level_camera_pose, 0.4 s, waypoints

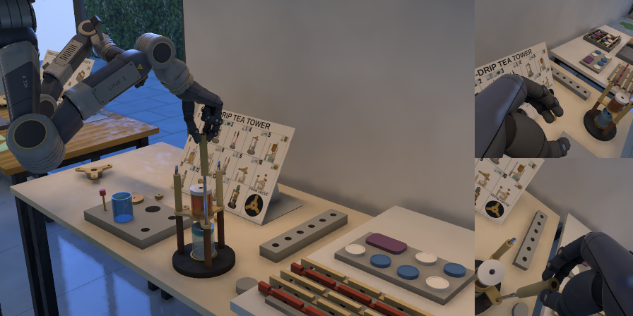R -88 409 1254, 2 100 -6, 79 2 61, 9, tips 15 34 125, 24 57 124, 7 59 125, -10 43 56, -22 42 51. L -325 375 1672, 12 65 -75, -99 0 -16, 26, tips 14 -26 125, 23 -67 126, 6 -67 125, -10 -40 66, -21 -39 59. Base. Camera 772, -1 35 94, 100 2 0
R478602563502600494579502561009t500500500i500500500m500500500r500500500l500500500 L419594668512565425401500484026t500500500i500500500m500500500r500500500l500500500 B500500500

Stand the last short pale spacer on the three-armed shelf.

R478605563502600494579502562000t500511497i499496499m500492496 L419594668512565425401500484025m500499500l501500499
